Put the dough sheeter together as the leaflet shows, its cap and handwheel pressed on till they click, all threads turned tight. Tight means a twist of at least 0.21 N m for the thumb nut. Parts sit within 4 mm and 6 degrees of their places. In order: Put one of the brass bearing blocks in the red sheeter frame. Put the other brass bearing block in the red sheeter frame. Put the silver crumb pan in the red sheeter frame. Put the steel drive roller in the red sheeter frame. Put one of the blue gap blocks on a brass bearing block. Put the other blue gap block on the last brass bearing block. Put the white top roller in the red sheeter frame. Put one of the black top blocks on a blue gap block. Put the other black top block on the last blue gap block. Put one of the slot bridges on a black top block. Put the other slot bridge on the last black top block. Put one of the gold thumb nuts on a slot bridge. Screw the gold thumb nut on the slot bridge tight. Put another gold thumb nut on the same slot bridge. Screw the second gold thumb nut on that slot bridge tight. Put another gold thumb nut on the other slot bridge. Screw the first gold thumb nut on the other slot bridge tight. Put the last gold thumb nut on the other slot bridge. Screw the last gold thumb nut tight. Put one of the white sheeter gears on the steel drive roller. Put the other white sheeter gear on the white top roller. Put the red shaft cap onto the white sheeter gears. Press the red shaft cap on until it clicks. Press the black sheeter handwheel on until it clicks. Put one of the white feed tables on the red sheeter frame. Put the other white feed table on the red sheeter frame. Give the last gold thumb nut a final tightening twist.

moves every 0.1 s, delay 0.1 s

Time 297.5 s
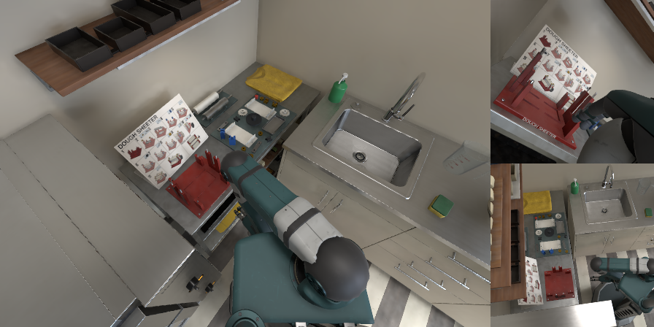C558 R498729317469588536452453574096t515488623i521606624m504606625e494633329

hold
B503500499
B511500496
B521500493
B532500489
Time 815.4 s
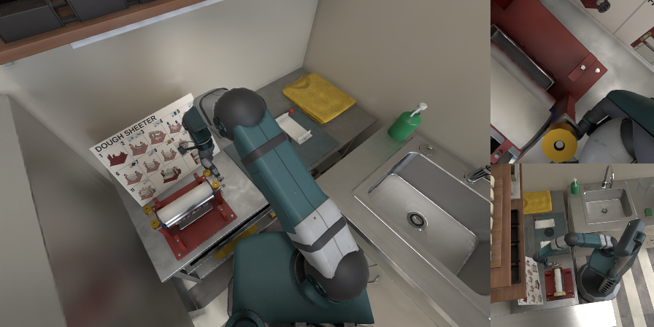C558 R474682345554547430472589537012t516528624i516565625m507545563e498573321

Rt501507498i501493498
R500500500t500502499i500498499
Rt500499500i500501500
Rt500497500i500503500
Rt500495500i500505500
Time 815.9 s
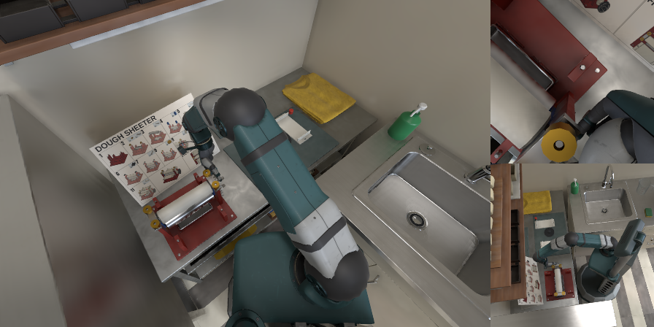C558 R474682345554547430472588537014t516527624i516566625m507545563e498573321

Rt500494500i500506500m500499505
Rm500498507
Rm500499507
R501500501m500500506
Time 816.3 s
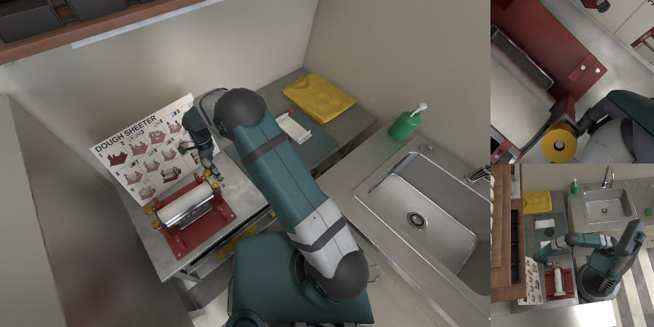C558 R474682345554547430472588537022t516521624i516572625m507543569e497573321

R504500503500501500500
R508500506500503500500
R515500511500505500500m500500501
R519500514500506500500
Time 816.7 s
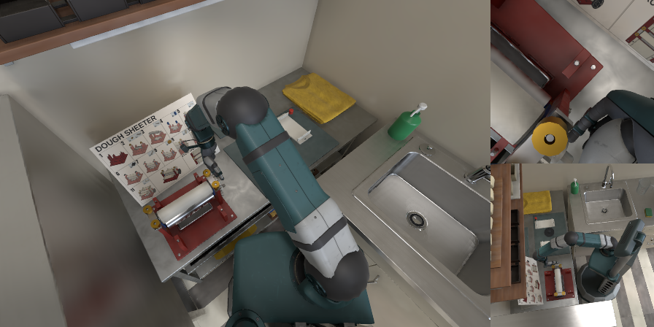C558 R476682347552547428473589538022t516521624i516573625m507543573e499573322

R514500510500504500500
hold
hold
hold
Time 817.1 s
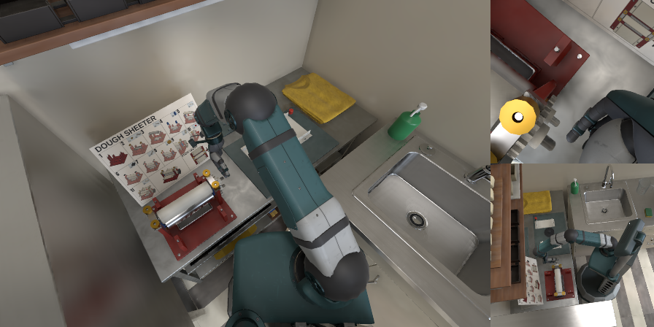C558 R481682351548547426475589539022t516521624i516573625m507543574e502573325

hold
hold
R506501521504500505500t500503500i500498500
R512503543509499510500t500507499i500494499m500500498
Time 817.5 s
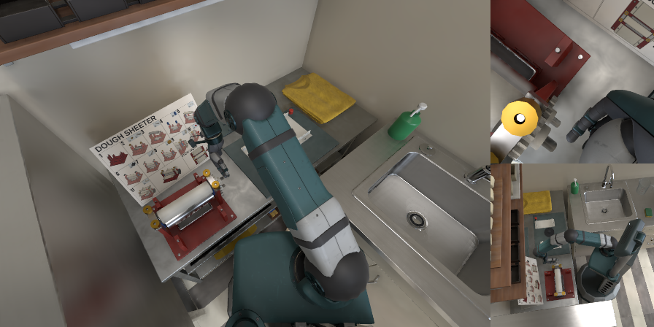C558 R481682352548547426474588540022t516521624i516573625m507543574e502573325

R515503551512499511500t500502500i500499500m500500501
R515503550513498510500
R515503549514497509500t499497501i499503501
R517504549514497508500
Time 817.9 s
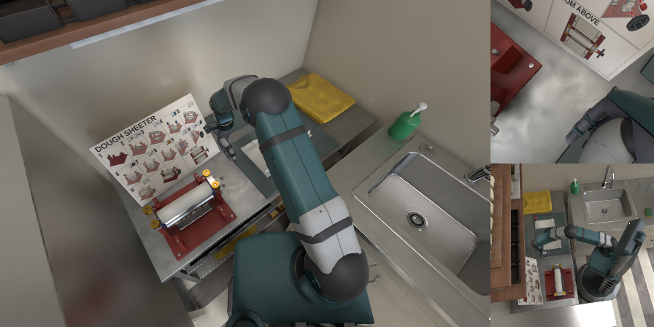C558 R487684374541566437460575553018t516524624i516571625m507543574e510574329

R519504548515497507500
R521503547515497507500i500499500
R524503545515497505500
R526504544515497504500t500501500
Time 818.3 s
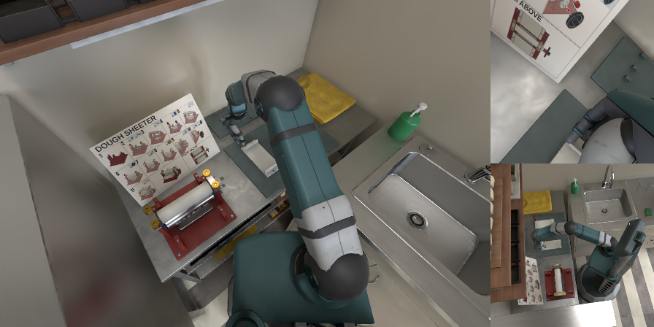C558 R495686395536582455451558565021t515522625i515572626m507543574e517576334

R528504544515497503500
R530504543515497502500
R532504541515497501500
R534505540515497500500i500499500
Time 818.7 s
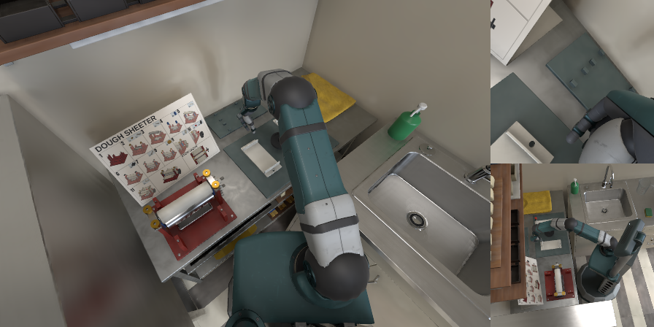C558 R507689415534591475446541574020t515523625i515572626m507543574e524579337

R535504539515498500500
R537505537515498499500
R539504536515498498500
R540505534515499497500
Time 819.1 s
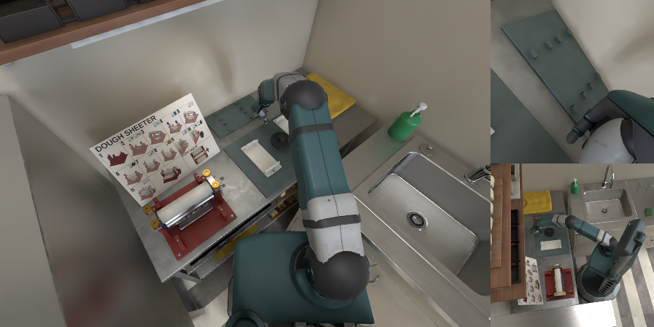C558 R523691432535594496444525579020t515523625i515571626m507543574e532583341

R541505533514499497500
R542505532514499496500
R542505531514499495500
R542505530514499494500
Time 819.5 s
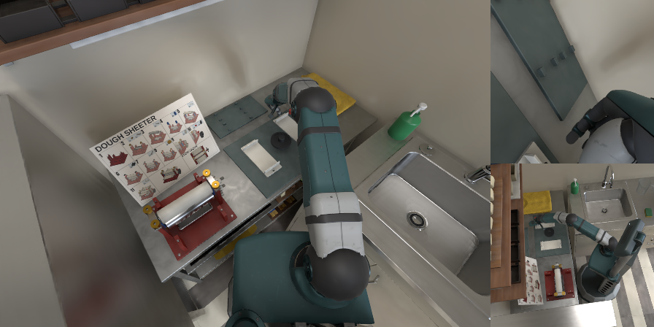C558 R540693447540590515444511582020t515523625i515571626m507543574e540590344

R543505530513500494500
R540505529512500494500
R525503518508500496500
hold
